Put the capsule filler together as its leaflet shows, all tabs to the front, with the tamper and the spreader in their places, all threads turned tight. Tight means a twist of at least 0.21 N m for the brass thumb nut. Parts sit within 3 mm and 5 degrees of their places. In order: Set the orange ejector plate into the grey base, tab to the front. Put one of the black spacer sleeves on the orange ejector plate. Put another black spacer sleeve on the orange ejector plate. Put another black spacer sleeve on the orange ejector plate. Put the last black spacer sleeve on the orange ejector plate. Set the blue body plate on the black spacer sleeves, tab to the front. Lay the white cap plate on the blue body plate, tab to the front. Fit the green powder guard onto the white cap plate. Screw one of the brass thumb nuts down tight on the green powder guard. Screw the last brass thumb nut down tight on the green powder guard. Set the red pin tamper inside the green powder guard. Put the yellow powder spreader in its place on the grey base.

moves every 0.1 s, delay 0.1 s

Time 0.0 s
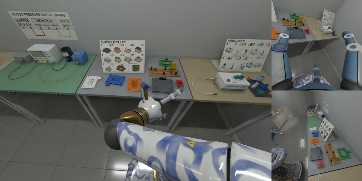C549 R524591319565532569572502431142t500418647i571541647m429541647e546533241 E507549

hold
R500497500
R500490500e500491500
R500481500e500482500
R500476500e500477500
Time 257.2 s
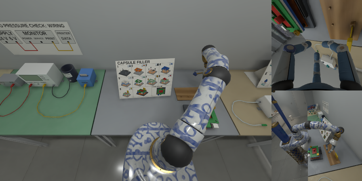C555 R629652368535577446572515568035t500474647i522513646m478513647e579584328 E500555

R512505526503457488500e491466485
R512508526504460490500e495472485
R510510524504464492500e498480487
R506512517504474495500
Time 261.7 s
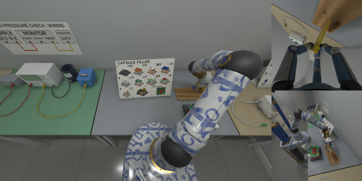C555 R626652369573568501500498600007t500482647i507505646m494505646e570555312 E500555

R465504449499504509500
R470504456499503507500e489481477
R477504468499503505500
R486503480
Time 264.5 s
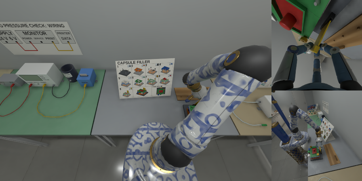C555 R612659345568573491509504599007t500481647i507504646m494504646e565547304 E500555

R502502500500500497500
R497503500500500494500
R494505502499499492500m505490495
R492507502498499491500
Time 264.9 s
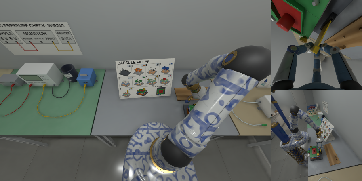C555 R612660345571570491509504600007t500481647i507504646m494504646e565548306 E500555

R492507502498500491500
R493507502498500492500
R496505501
R498504500
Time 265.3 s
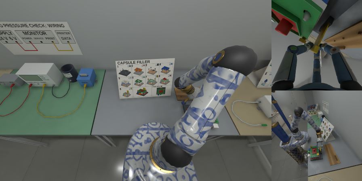C555 R610663345579561490509505599007t500481647i507504646m494504646e564553314 E500555

hold
hold
hold
Rt500496499i503502500m497502500
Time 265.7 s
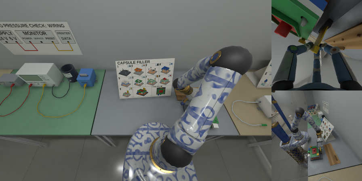C555 R609664345579560489509506599007t500481647i507504646m494504646e564554315 E500555

hold
Rt500496499m497502500
Rt500496499i503502500m497502500
Rt500494500i503502500m497502500
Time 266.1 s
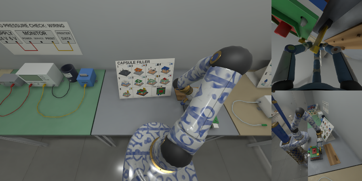C555 R609664345579560489509505599013t500477646i510505646m491505646e564554315 E500555

Rt500492501i503502500m497502500
Rt500491501i503502500m497501500
Rt500493501i503502500m497501500
Ri503502499m497502499
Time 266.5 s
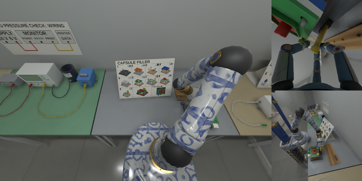C555 R609664345579560489509505599024t500468646i513507645m488507646e564554315 E500555

Ri503502499m497502499
Ri504502500m497502500
Ri505503501m496502500
Rt500504500i511506502m488507502
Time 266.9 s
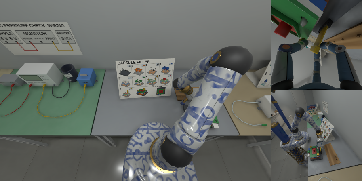C555 R609664345579560489509505599032t500465647i516509645m485509645e564554315 E500555

Rt500499500i514508502m485509502
Rt500495500i513508501m486508501
Rm491505500
hold
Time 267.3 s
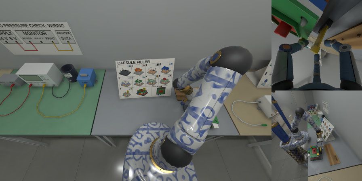C555 R609664345579560489509505599053t500464647i530517647m471517647e564554315 E500555

hold
R500498500
R500489500
R500478500
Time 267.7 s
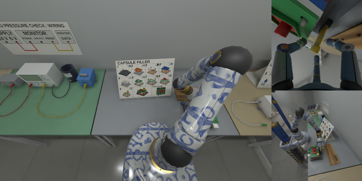C555 R609663345579560489509505599062t500461647i534520647m466520647e564554315 E500555

R500460500e489476474
R500447500501500502500
R500446497505500510500
R499454494509500520500
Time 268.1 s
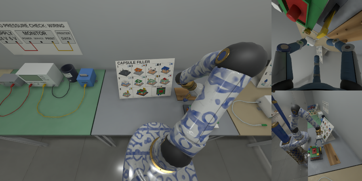C555 R609649345579561490509505599062t500461647i534520647m466520647e559544304 E500555

R497467490513500529500
R495478488516499534500
R495484488517499534500
R495487487516499531500
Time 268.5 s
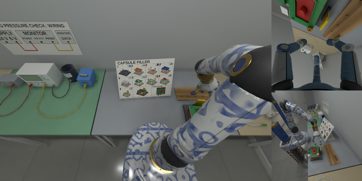C555 R606635342551586502509492599062t500461647i534520647m466520647e548532281 E500555

R495491490512499524500
R496495492508499517500
R497498495504499509500
hold
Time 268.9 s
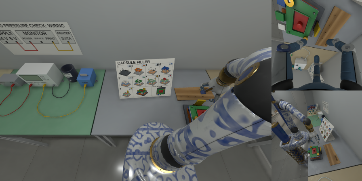C555 R603631338520596519513478597062t500461647i534520647m466520647e545531273 E500555

R500500500500500501500
hold
hold
hold
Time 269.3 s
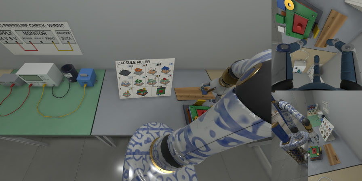C555 R603631338516597520514478596062t500461647i534520647m466520647e545531273 E500555

hold
hold
hold
hold
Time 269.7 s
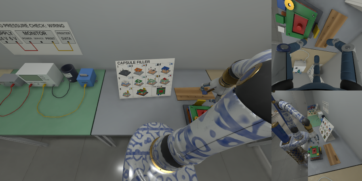C555 R603631338516597520514478597062t500461647i534520647m466520647e545531273 E500555

hold
hold
hold
hold
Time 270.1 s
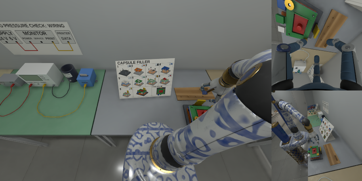C555 R603631338516597520514478597062t500461647i534520647m466520647e545531273 E500555

done
